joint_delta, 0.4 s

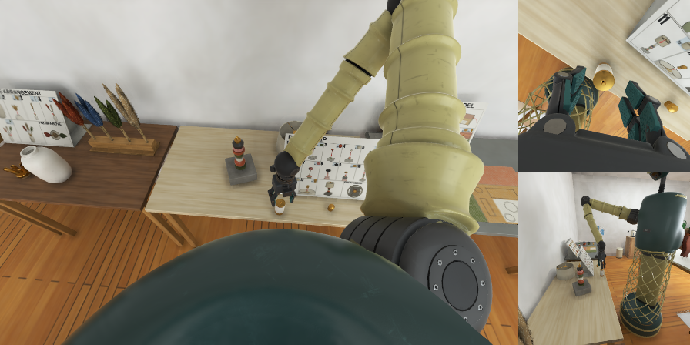R joints 118 45 9 133 56 35 108, 433 -331 130, -1 0 -100, -28 -96 0, 66. Torso joints 820. Base. Head -30 55. Camera 113 -37 917, 50 -29 -82, -50 -87 0

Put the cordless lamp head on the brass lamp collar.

R484501507491493500504500 B500500500 E501500
